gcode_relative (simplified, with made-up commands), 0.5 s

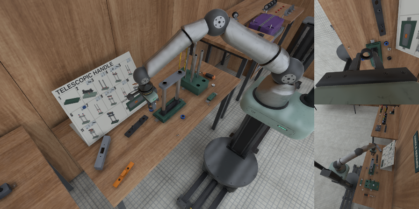R 438 -434 902, -20 4 -98, -16 -99 0, 33. Base. Camera 897 41 1633, -49 -46 -74, -69 72 0

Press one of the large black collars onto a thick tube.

G91 G1 X-74.4 Y-25.7 Z83.1 A0.0 B0.0 C-4.8 S22.6
